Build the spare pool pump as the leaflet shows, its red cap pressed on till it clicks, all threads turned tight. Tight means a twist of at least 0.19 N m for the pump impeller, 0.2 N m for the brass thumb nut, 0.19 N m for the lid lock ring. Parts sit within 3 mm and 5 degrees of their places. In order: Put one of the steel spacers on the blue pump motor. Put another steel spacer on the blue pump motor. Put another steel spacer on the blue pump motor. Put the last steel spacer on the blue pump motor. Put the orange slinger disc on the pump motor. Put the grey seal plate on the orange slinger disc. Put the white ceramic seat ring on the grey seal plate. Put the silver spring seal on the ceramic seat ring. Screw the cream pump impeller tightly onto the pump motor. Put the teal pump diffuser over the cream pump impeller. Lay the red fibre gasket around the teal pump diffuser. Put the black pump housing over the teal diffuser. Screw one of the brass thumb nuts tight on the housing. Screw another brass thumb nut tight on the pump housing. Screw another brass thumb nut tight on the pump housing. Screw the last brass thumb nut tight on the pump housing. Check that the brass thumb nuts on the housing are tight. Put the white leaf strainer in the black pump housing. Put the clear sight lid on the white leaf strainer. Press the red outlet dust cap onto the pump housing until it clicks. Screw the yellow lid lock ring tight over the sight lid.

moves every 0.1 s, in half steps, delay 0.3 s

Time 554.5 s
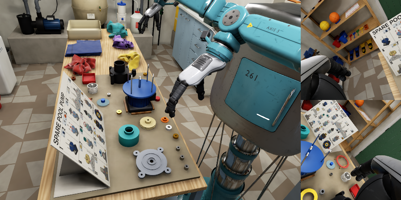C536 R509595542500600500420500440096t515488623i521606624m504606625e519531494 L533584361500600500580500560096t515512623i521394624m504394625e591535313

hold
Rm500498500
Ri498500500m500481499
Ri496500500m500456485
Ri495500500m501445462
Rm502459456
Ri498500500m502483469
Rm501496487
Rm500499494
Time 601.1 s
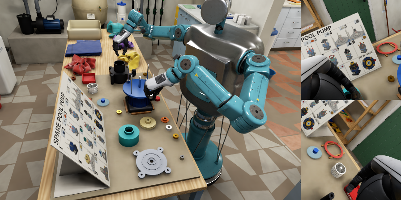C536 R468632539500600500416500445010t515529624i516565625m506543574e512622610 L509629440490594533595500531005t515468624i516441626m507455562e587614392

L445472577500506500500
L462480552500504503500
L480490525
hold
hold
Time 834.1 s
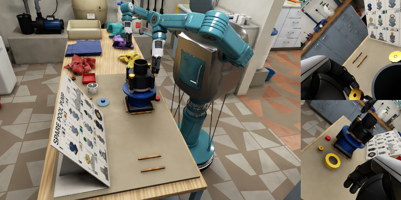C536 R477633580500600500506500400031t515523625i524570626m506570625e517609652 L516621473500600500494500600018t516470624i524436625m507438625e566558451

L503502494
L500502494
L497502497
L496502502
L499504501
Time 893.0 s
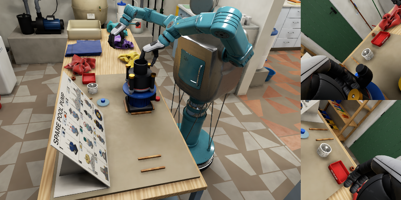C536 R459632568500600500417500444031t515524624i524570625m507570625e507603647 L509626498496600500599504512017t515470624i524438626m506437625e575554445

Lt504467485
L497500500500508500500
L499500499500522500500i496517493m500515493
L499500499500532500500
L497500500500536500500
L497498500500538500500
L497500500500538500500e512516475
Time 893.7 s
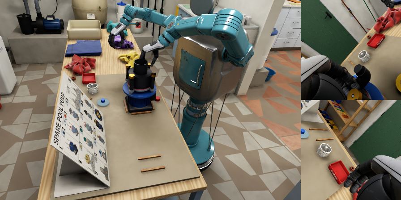C536 R459632568500600500417500444031t515524624i524570625m507570625e507603647 L509626498496600500600504501016t516469624i524439625m505438625e576555443

L499500501500538500500t499468486i498518493
L499498501500538500500
L499500501501538501500t496468486m501513494
L499500501501538501500
L499498501500530500500t494468486
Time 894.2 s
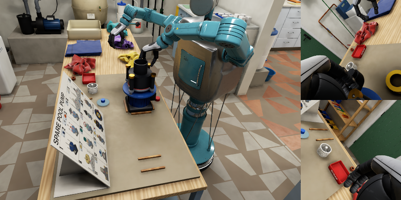C536 R459632568500600500417500444031t515524624i524570625m507570625e507603647 L509626498497600501595503468015t521469624i524439625m505439624e579560436

hold
hold
Lt493468486
hold
L500500500500508500500t492468485
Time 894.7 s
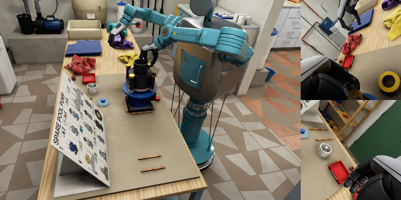C536 R459632568500600500417500444031t515524624i524570625m507570625e507603647 L509626498497600502585504447015t521469624i524439625m505439624e579566431

L500500500500520500500
L499500499500528500500t491468485
L499500499500532500500
L499500499500526500500e493524493
Lt490469485
hold
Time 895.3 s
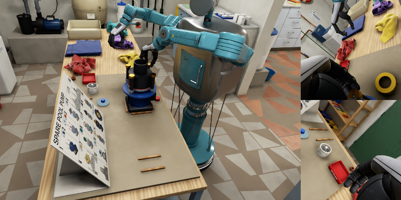C536 R459632568500600500417500444031t515524624i524570625m507570625e507603647 L509626498497600502574503433015t521469624i524439625m505439624e578572429

R500500500
Lt489469486
L497500500500498500500t496484495i499509497m500506497
L497500500500494500500t501500500i500500501m500501500
L499500499500490500500t500501500i500499500m500499500
L500500500500486500500t499501500i499498500m500498500
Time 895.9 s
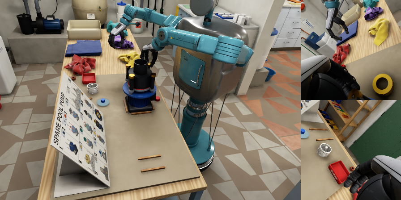C536 R459632568500600500417500444031t515524624i524570625m507570625e507603647 L509626498497600503572504430015t521469624i524439625m505439624e577572429

L500500500500486500500t498501499i500498499m500498499
L500500500500490500500t499502500i500497500m500497500
L500500500500492500500t496505500i500493500m500494501
L500500500499494501500t494505500m501495501
L501500501500496500500t495503501m501496501
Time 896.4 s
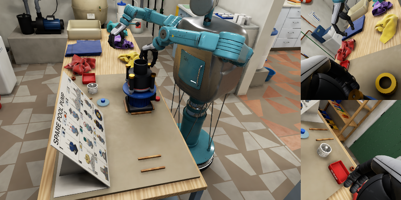C536 R459632568500600500417500444031t515524624i524570625m507570625e507603647 L509626498497600502578504438021t521472624i524436625m505437624e578570430

Lt497501500i500499500
Lt499499500
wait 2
R507496474500496500500t500498500i499501500m500502500 L508476494500498500500e514480502
R516490447500492500500 L523452483500492500500e535470494
R525484417500486500500 L558446461500480500500e571466479
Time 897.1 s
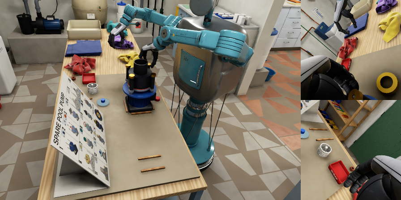C536 R459632568500600500417500444031t515524624i524570625m507570625e507603647 L509626498497600502581504441031t515476624i524430626m506431625e578568430

R531480395500482500500i500501500 L590454441499470499500e606466467
R534478384500480500500 L603458432499464499500
R535476383497480500500 L606460429500462497500
R536478381497480500500 L603466424500462497500
R535478380500480500500e463430398 L600472415500462497500
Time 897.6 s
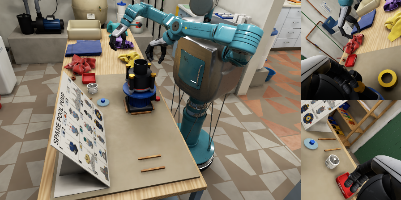C536 R464629552500600501423500437034t515522624i523571625m507572625e498590638 L520616491497600501588504452031t515476624i524430626m506430625e593561426

R535478380500480500500e472438392 L591480404500462497500
R533476381497480500500e479452393 L584490395500462497500e610582479
R532478385497480500500e487464396 L573502388500462497500e594596483
R531480393500482500500e493472401 L563516381498460496500
R525484414500486500500e497484421 L549532379498460496500
